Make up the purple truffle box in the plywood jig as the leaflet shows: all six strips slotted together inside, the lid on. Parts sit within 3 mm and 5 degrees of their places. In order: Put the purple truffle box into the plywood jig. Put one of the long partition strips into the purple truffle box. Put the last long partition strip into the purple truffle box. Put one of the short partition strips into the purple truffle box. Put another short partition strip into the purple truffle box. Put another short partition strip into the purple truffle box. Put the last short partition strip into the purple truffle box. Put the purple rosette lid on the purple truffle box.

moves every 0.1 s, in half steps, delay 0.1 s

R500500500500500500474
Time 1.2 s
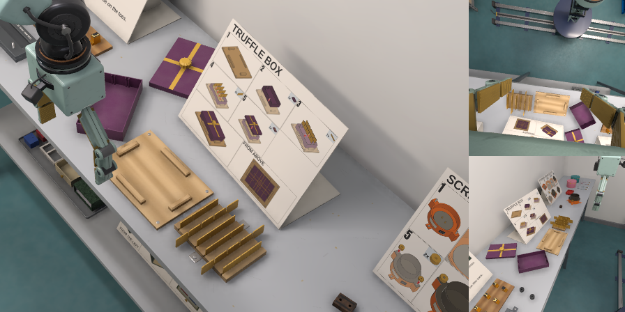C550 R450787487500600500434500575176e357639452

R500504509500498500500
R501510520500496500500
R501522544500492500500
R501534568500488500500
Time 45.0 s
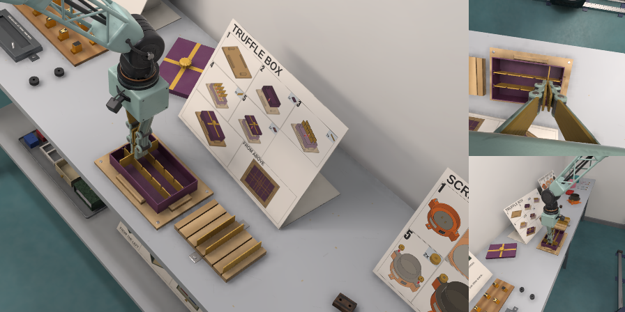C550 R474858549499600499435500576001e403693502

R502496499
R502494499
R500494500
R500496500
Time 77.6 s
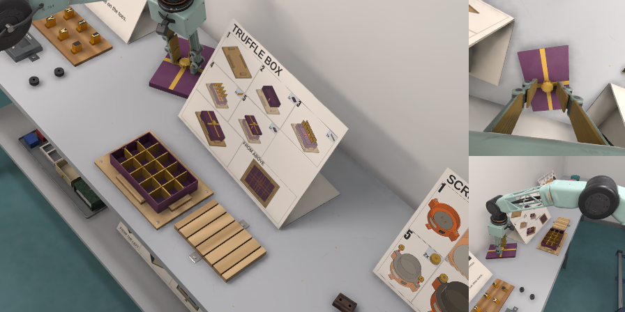C550 R499862632512598517419500559056e406750539

R501500502500500500460
R500500500500500500460
hold
R500500500500500500460
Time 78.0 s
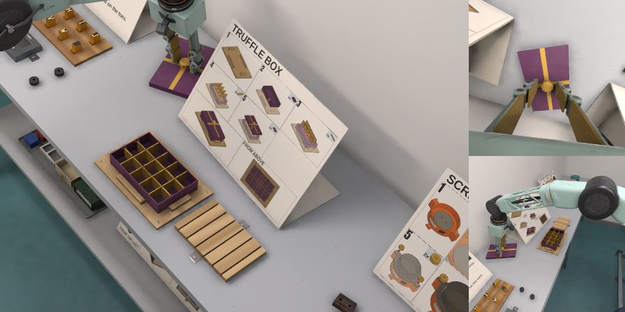C550 R499862633512598517419500559038e406750539

R500502500500500500468
R500498500
R500486500
R500470500
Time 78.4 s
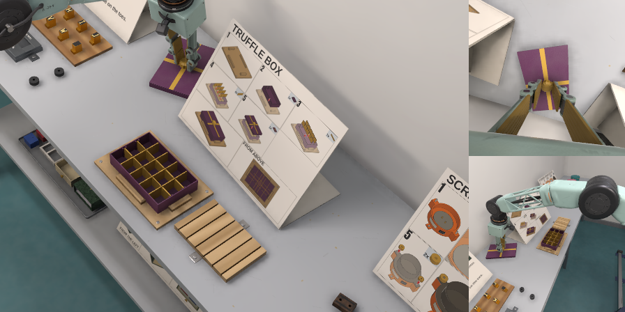C550 R499862633512598517419500559031e406749539

R500444500
R496428497
R481428487498494501500
R464444475498490501500
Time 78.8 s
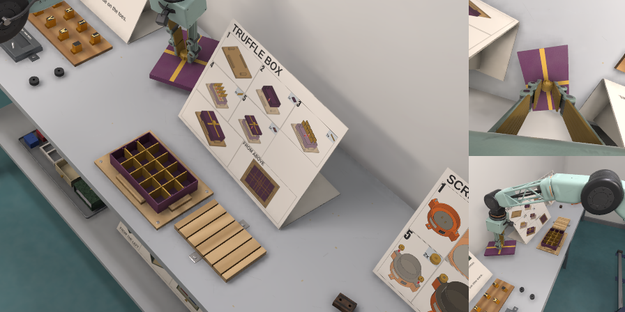C550 R498850632512598517419500559030e404740537

R446470461498486501500
R434488449499482503500
R429500434499476503500
R433500419497472504500
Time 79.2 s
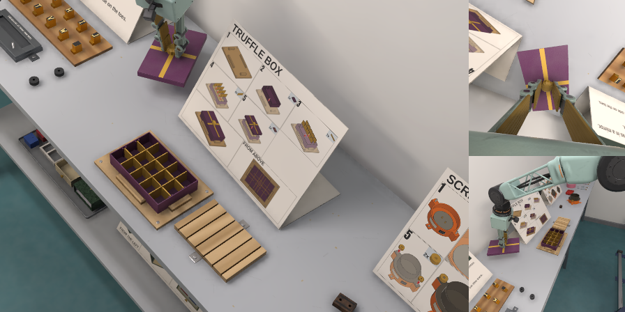C550 R486845624512597519413501549030e397715530

R452498403495468504500
R476498394496464506500
R498500388496464506500
R508498387496464506500
